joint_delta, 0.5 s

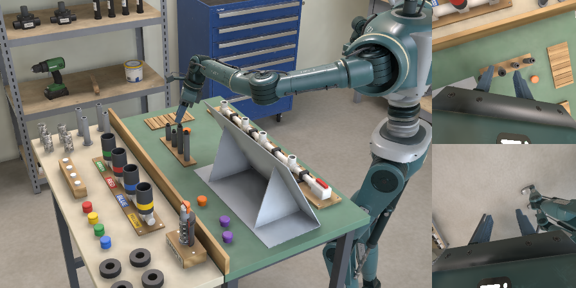R joints 91 97 -111 133 -103 76 -37, 269 -380 151, -1 0 -100, -96 27 1, 50. L joints 75 36 -79 59 60 -73 57, 656 341 162, 32 19 -93, 51 -86 0, 42. Torso joints 490. Base. Camera -270 1593 997, 45 -73 -52, -85 -53 1

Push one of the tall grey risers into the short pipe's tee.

L471489499479487533501500 B500500500
